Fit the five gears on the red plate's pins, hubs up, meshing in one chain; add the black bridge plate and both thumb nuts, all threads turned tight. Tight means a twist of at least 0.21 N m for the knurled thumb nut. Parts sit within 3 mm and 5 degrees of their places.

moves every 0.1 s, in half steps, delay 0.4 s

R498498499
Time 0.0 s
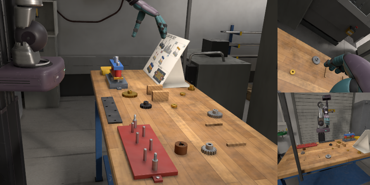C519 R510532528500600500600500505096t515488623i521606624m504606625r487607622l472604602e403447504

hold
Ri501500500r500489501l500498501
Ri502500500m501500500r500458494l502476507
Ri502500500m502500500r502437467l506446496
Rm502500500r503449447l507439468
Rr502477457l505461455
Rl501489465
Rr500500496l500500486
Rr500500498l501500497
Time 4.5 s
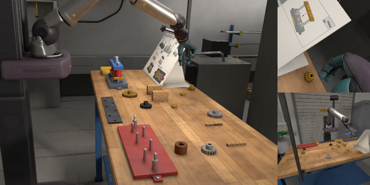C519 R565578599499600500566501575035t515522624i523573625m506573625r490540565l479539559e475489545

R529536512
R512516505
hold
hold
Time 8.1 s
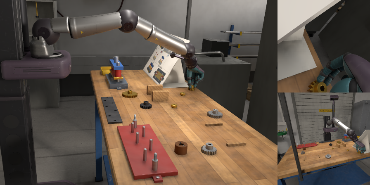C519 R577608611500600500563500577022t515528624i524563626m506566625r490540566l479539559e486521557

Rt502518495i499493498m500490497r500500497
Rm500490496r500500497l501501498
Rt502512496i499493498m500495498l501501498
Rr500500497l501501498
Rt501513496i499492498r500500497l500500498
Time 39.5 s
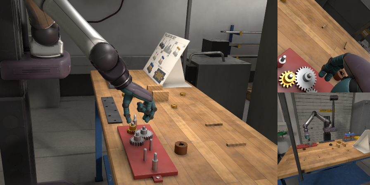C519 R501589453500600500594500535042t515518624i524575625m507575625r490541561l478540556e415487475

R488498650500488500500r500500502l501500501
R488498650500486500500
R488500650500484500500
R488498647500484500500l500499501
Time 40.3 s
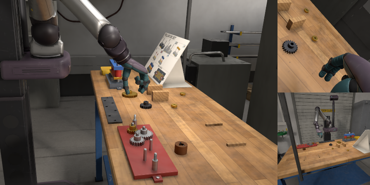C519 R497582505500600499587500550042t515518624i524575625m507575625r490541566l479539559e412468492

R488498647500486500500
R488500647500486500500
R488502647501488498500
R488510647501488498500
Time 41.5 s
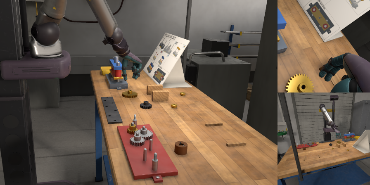C519 R492592575500600499574501567042t515518624i524575625m507575625r490541566l479539560e445468513

R497500500500498500500
hold
hold
hold
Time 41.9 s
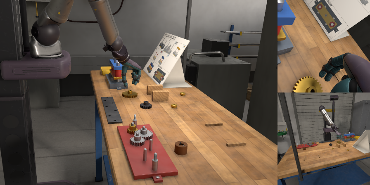C519 R492597576500600499574500567042t515518624i524575625m507575625r490541566l479539560e451474510

R498514499t500505500i500496500m500495500
R498532499
R498544499t500505500i500496500m500495500
R498544499t500504500i500496500m500495500
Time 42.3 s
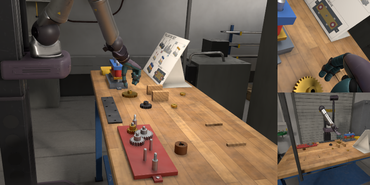C519 R492597577500600499574501568042t515518624i524575625m507575625r490541566l479539560e451474510

R498536499t500504500i500496500m500495500
R498526499t500504500i500496500m500494500
R500516500t500504500i500496500m500494500
Rt500504500i500496500m500494500
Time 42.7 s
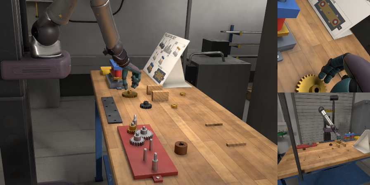C519 R492603577500600499574501568032t515523624i524571625m507570625r490541566l479539560e454478508

R497502500t500504500i500496500m500494500
Rt500499500i500496500m500494500
Rt500499500i500496501m500499500
R497500500i500496500
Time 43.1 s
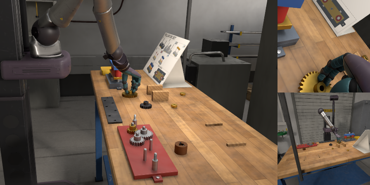C519 R492607576500600499574501568022t515527624i524566625m507563626r490541566l479539560e458484506

Ri500495500
Rt500505499i500497499m500496499
Rt501513497i499494498m499493497r500500498l500501498
Rt502521494i498490496m499489495r500500497l501500497
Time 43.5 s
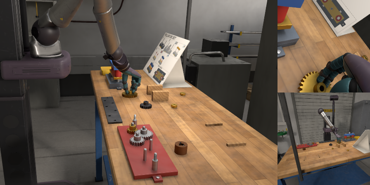C519 R492607576500600499574500568019t515527625i524561626m507560626r490541566l479539560e459484506

Rt502519494l501501497
Rt503519494r500500497l501501497
Ri498490496r500500497
Rt503519494l500500498
R497492500t503520494i498489496m499489495r500500497l500500498
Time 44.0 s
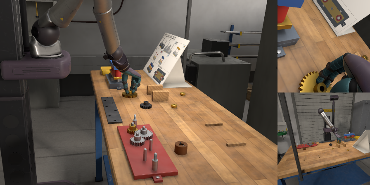C519 R492607576500600499574501568014t514529624i524559625m506558625r490541563l479539558e459484506

R497478500l500500498
R498454499t503521493r500501497l500501498
R501424496501502498500l500501498
R501398477501504498500
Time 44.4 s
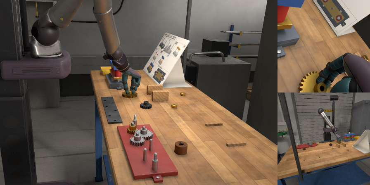C519 R492607576500600499574501568014t514530624i524559625m506558625r490541560l479540555e459484506

R505388446500506500500t501521493i498488496r500501499l500501498
R509398412500508500500
R515424380500508500500
R518454359500510500500r499501499
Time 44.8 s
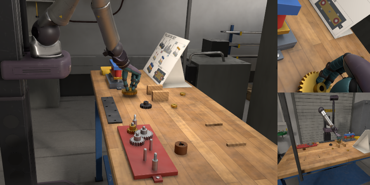C519 R492599576500600500574500567014t516530624i524559625m505557625r490541557l478541552e450473509

R519476349500510500500
R519488346500510500500e444510451
R519494346500512500500e456514456
R520496347500512500500e465518461
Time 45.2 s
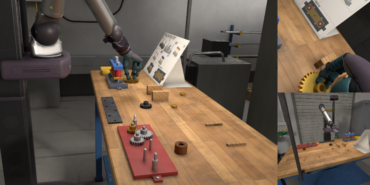C519 R493584564501600500577500564013t515530624i525559626m505557625r490542557l478542551e433463509

R520496347500512500500
R519496346500512500500
R519496346500514500500
R519498346500514500500
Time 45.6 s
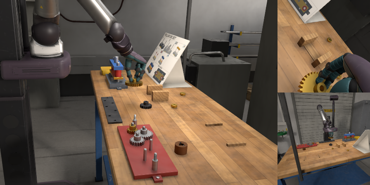C519 R498582534500600500581500559013t515530624i525558625m505557625r489543556l478542551e420465498

R519498346497514500500
R519496346497512500500
R519496349500512500500
R519496349500512500500
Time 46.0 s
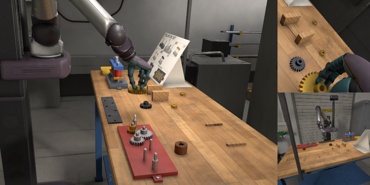C519 R502582508500600501585499552013t515530624i525558625m505557625r489543556l478542551e416470491

R519496349500512500500
R519498349498510499500
R519502349498510499500
R518514353498510499500
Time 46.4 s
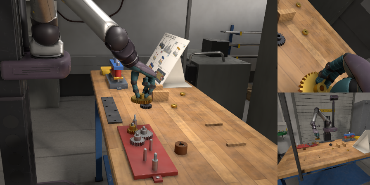C519 R506582481500600501589500546013t515530624i525558625m505557625r489543556l478542551e417476484

R517528363498508499500t500521493m501490495
R513544391500506500500
R507554432
R502546467497504500500
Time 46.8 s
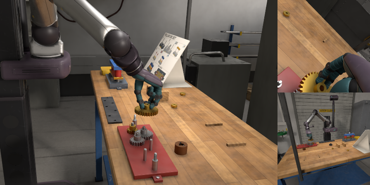C519 R509582458500600501591499541013t515530624i525558625m505557625r489543556l478542551e419484479

R501526490497502500500
R497508497
R497498500
hold
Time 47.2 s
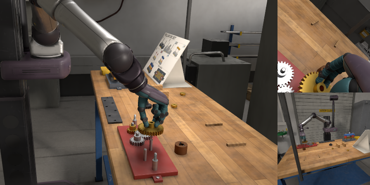C519 R512591437500600501593499537013t515530624i525558625m507558626r489543556l478542551e426500471

hold
hold
R500496503
R502500501500498500500
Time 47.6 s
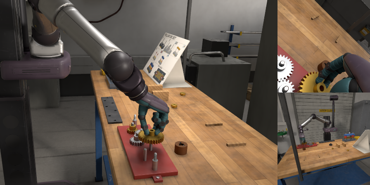C519 R512594436500600500593500537013t515530624i525558625m507558626r489543556l478542551e426500471

R502504501500496500500t501521493i496488495m499490495
R499508502500494500500
R497508503
R499508502498496499500
R497510500498496499500
R497510500
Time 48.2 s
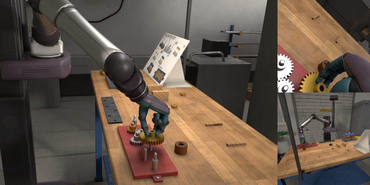C519 R512595436500600500592500538014t515530624i524559625m506558626r489543556l478542551e427502470

R497510500500496500500
R499510502500496500500
R499510502
R499510502
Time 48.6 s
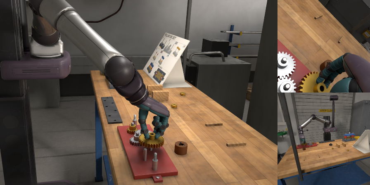C519 R512597436500600500591500541014t515530624i524559625m506558625r489543556l478542551e427504470

R500510500
R500510500
R500510500
R499510502
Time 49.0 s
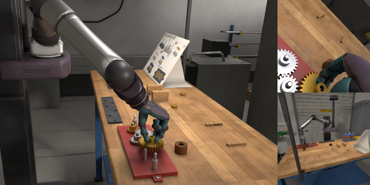C519 R512600436500600500591500542014t515530624i524559625m506558625r489543556l478542551e427505469

R499510502
R498510499
R498506499
hold
